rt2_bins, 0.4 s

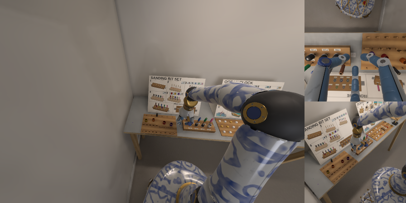R 445 121 944, 0 -1 -100, 24 97 -1, 32, tips 0 -24 146, 21 12 147, -21 12 147. Base. Camera 15 180 1541, 64 25 -72, 36 -93 0

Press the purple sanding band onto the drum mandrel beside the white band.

0 129 174 99 129 127 128 198 128 128 128 128 128 128 128 128 128 128 128 128
